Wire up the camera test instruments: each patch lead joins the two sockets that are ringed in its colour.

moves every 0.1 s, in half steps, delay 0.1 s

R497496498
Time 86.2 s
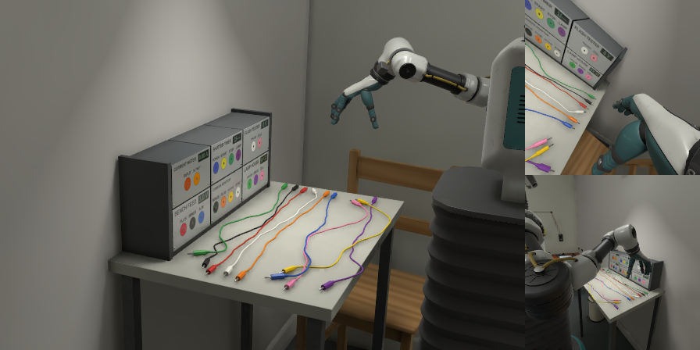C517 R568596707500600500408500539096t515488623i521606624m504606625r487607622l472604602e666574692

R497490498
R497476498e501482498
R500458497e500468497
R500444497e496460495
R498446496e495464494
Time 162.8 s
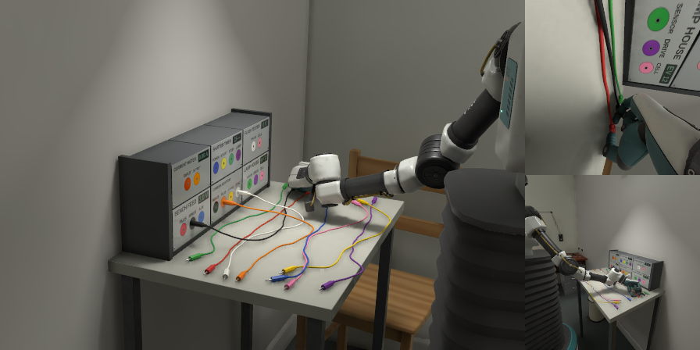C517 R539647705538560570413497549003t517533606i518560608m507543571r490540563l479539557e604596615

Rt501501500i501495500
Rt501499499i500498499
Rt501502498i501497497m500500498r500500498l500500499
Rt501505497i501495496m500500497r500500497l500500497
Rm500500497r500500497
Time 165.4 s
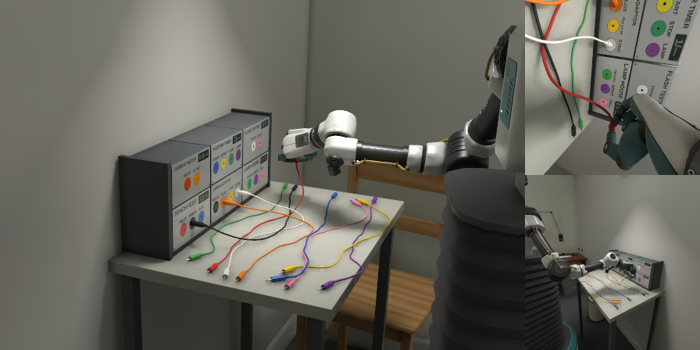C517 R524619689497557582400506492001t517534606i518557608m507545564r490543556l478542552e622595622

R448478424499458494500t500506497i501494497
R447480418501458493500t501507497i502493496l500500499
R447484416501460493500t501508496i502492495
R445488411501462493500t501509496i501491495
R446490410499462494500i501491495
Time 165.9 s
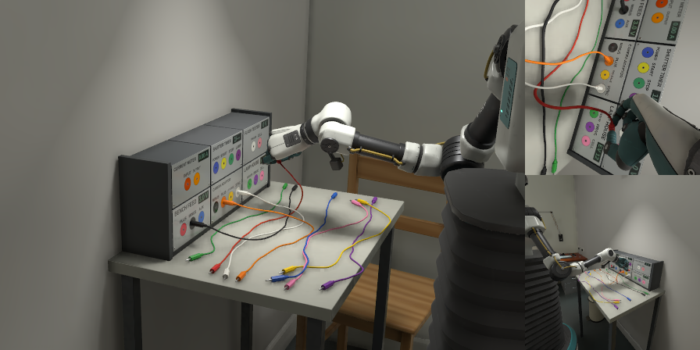C517 R510615669473558577410512459001t517534606i519557608m507545563r490543556l478542551e616598616

R445492407501464496500
R447494406501466496500
R448498404501470496500
R451502404499472494500
R452508402499474494500t501508496i501492495
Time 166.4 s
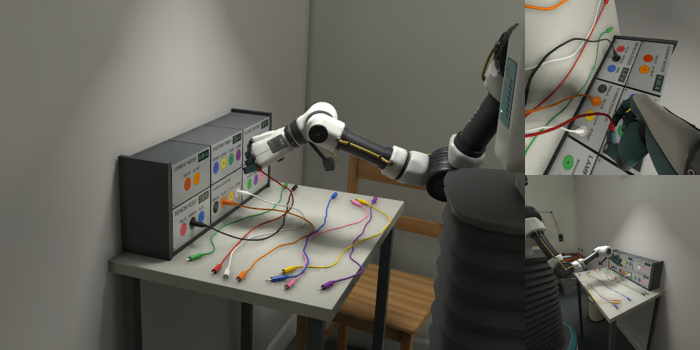C517 R496614646454559567425516435001t517534606i519557608m507545563r490543556l478542551e604602603

R452508402501476496500t500505498i500495497r500500499
R453512400500478497500t500504498i500496498
R456516400500482497500r499500500
R459522400500484497500m500500501l501500501
R462526399500488497500r500500501
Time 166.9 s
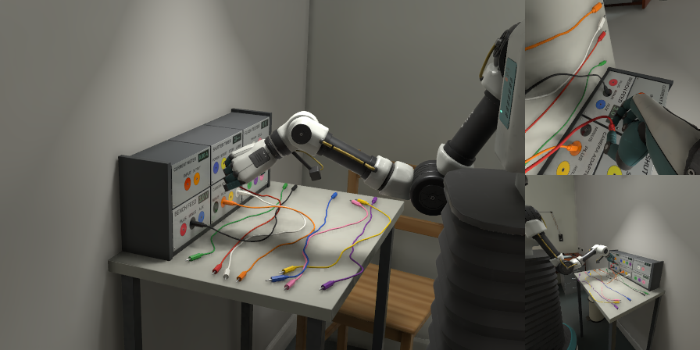C517 R483618621445561557439518423001t517534606i518557608m507545563r490543556l478542551e593604585

R464530403498490499500
R467534406500492500500
R469538415500490500500
R472538435501486498500
R475538460500482497500
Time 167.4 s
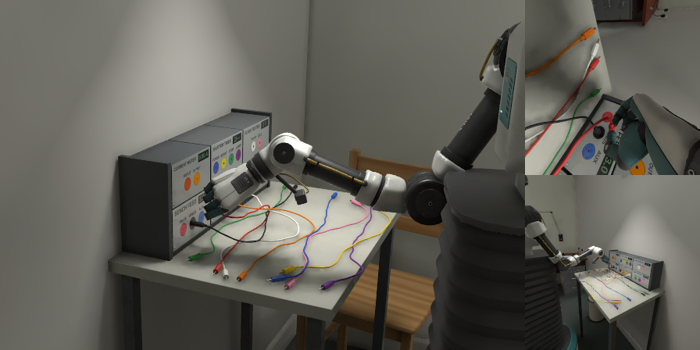C517 R474627599441561552447519417001t517534606i518557608m507545564r490543557l478542551e587602569

R478536483500478497500
R482528497500480497500
R489518501500484497500i501495497
R494508501501490498500
hold
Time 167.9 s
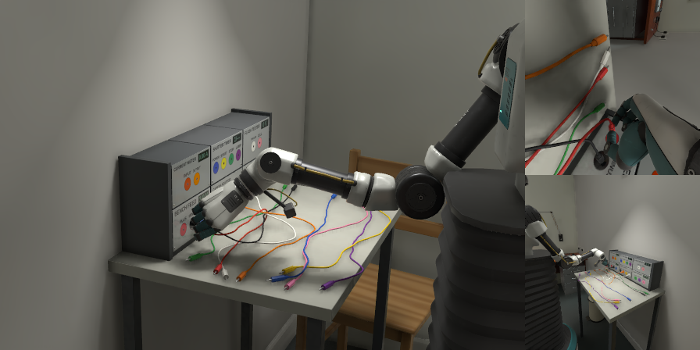C517 R469635595435563543461520410001t517534606i518557608m507545564r490543557l478542551e583599573

hold
hold
hold
hold
R496498499500498503500
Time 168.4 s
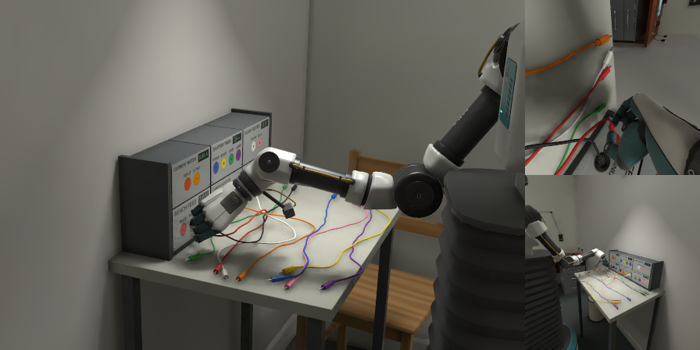C517 R469635595435563542462521410001t517534606i518557608m507545564r490543557l478542551e583599573

R492498501502498504500
R488496503504498505500
R486496505504498505500
R488496503
R490498503
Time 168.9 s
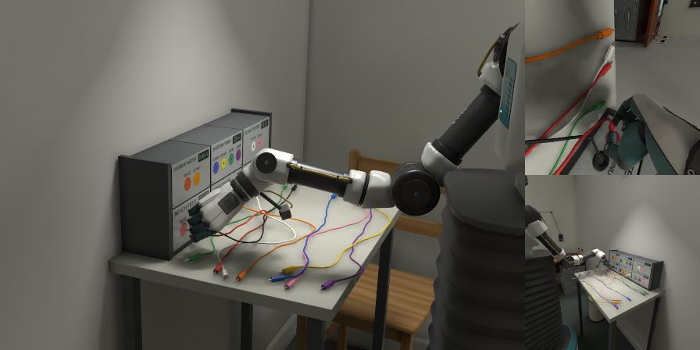C517 R466636596432560542463521410001t517534606i518557608m507545564r490543557l478542551e581598575

R493496502
R496496502
hold
hold
R496496499t501507497i501493496
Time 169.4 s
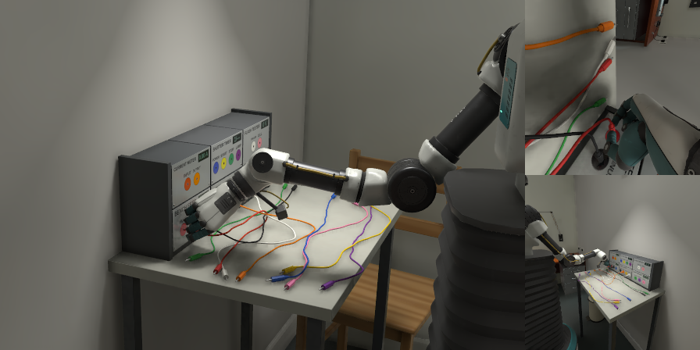C517 R465636597432560542463521410001t517534606i519557608m507545564r490543557l478542551e580597575

R493496499t501510495i502490494
R492494501t501513494i502488493
R490494503t502514492i503487492m500500499r500500499
Rt502515492i501487492
hold
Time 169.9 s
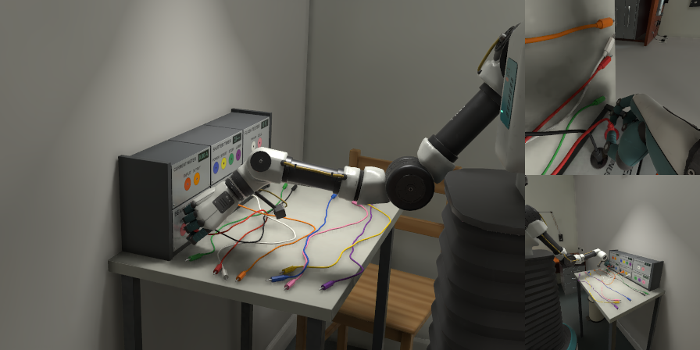C517 R463635598432560542463521410001t517534606i520556608m507545563r490543556l478541551e578596576

Rl500500499
hold
hold
R500496500t500508496i501493496
R503496500t499500500i500499500l500500501
R508496496t500498500i500502500
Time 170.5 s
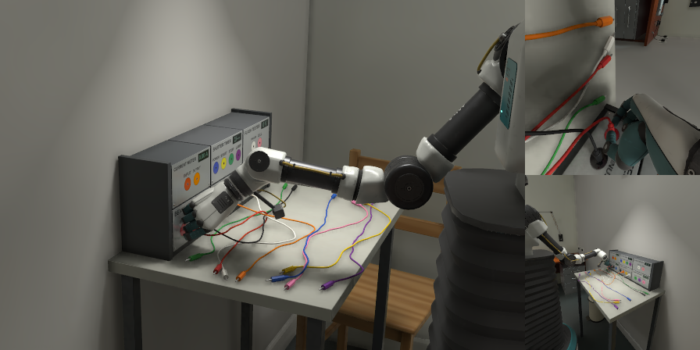C517 R463635597432560542463521410001t518534607i519556608m507545563r490543556l478541551e578596576

R513498493t500496502i499504500
R525502487t501497501i500503500
R535502481t500506499i501495500m500499512r500497510l501498508
R532502482t500507498i501495500
R521500489i500495500
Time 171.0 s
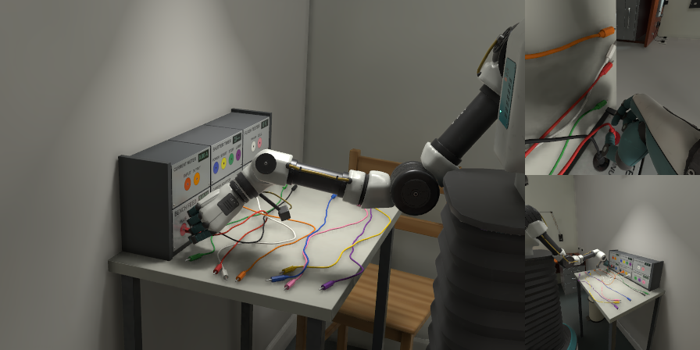C517 R468636595432560542463521410001t518534607i519556608m507543570r490540562l478540556e584600573

R511500493t500498499i499500500
R502498497t500501498i500497498m500500499
Rt501503498i501496497m500500497r500501498l501500498
R498496499t500503501i501496500m499500500r500500501l501500500
R498494499t500503501r500500501
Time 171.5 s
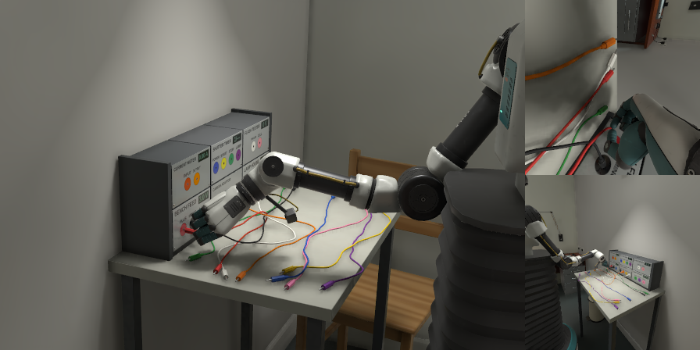C517 R470637595432560542463521410000t518537605i519552607m506544572r490540565l479539558e585601573

R494494501t499503501i500497500
R490494503t499504500i500496499m500500501
R485494506t500502499i500498499
R481492508t500506496i501494496m500500498r500500498l500500498
R478492508t501511494i502490494m500500497r500500497
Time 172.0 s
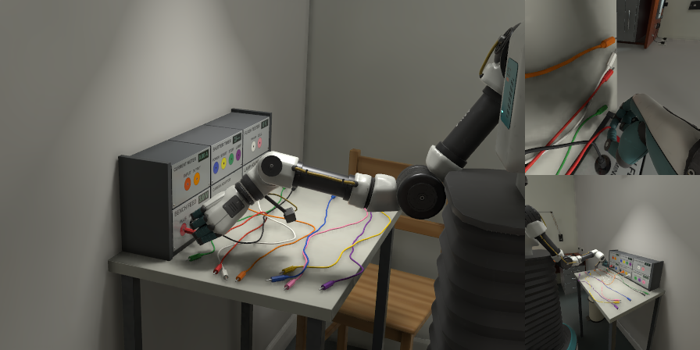C517 R469637595432560542463521410000t518538606i519551607m506543574r490540566l479539559e583600573

R477492510t501512494i502489494m500500497r500500497l500500497
R476492512m500500497r500500497
R478494508m500500497r500500497l501500498
Rm500500497r500500497l501501498
Rm500500497r500500497l500501498
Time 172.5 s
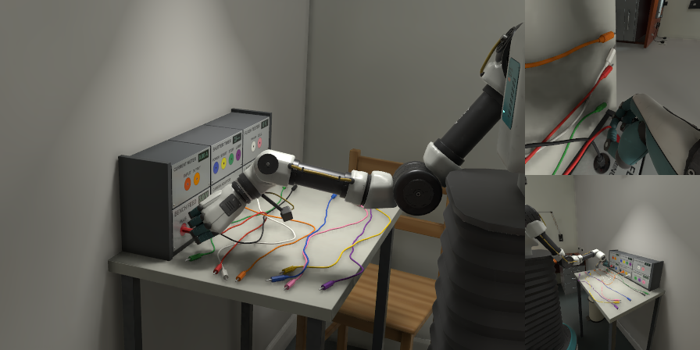C517 R468636595432560542463521410000t518538605i520551606m506544569r490540561l479540555e581598574

Rm500500497l500500498
Rm500500497r500501497l500500498
R488496506t500511495i501491495m500500499r500500499
R499496502t500504498i500499498m500500503r500500502l500500502
R504498498t499497501i498508501m500499507r500499504l500499504
R505498496t499494501i498510501m500499507r500500507
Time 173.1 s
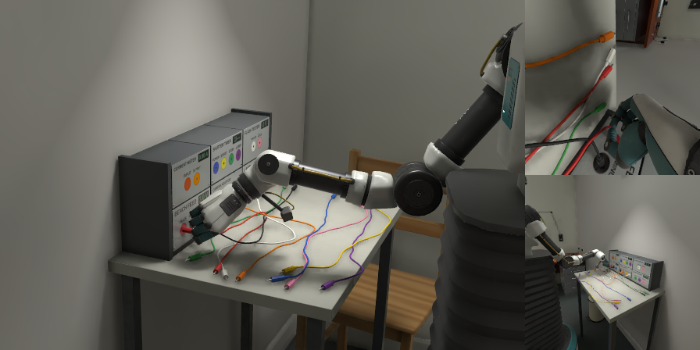C517 R468636595432560542463521410000t518538605i520552606m506543567r491540559l479540554e583599574

R504496495t499493502i498510502m500500505r499501504l501498503
R505490494i499505501r499501503l501499503
R508480493499502502500t500499500i500501500r500500502l500500502
R511468493497506500500
R520462498496512502500t500499500i500501500l500501501
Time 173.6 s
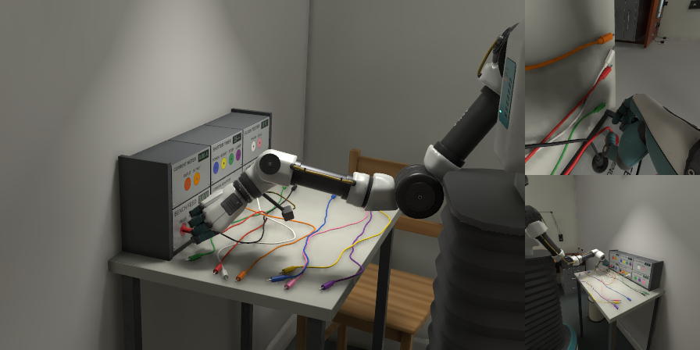C517 R469634595432560542462520410006t517532606i518562608m506543574r490540566l479539559e584600572

R531458509495518504500
R549468525493522502500
R565476543492524504500
R577486557492526504500
R581492565492526504500
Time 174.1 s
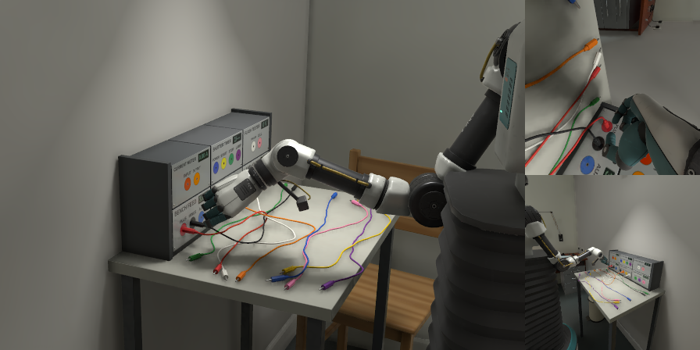C517 R480627601438561550447514416007t517531607i518563608m506543574r490540566l479539559e596606573

R580496567492526504500
R581502565490526503500
R581506565490526503500
R581506565492526504500
R583510567493526502500
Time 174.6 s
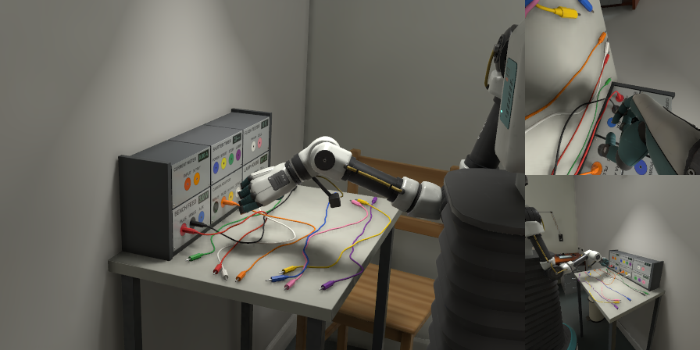C517 R500628618448564557429506429007t517531607i518563608m506543574r490540566l479539559e616611586

R583512567493526502500
R578514563493524502500
R568514556493522502500
R553512543495518504500
R537508531496514502500
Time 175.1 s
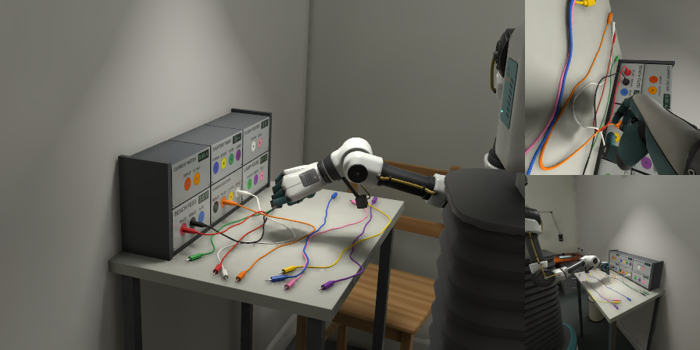C517 R521632635460567562416499446007t517531607i518563608m506543574r490540566l479539559e635607600

R521504516
R508500506
hold
hold
hold
